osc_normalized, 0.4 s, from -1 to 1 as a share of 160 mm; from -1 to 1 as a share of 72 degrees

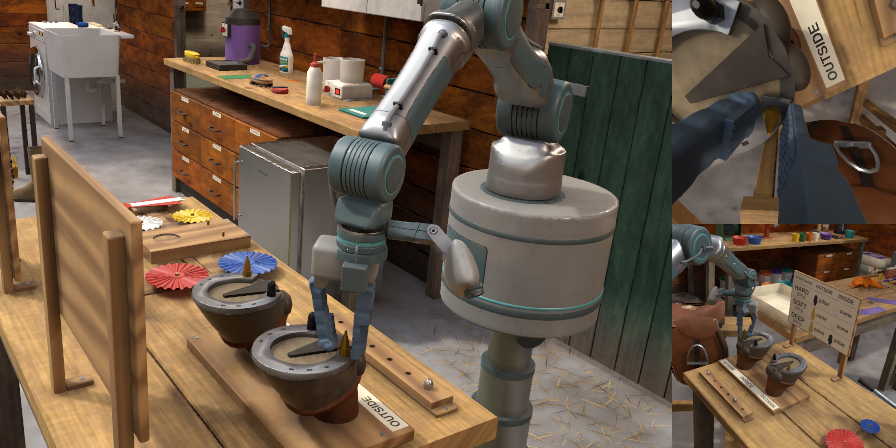R 603 394 135, 0 -1 -100, -82 57 -1, 22. Base. Camera 1004 1180 622, -40 -85 -34, -91 40 5

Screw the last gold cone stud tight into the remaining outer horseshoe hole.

[-0.007, -0.057, -0.002, 0.001, 0.008, 0.677, 0.50, 0.000, 0.000, 0.000]
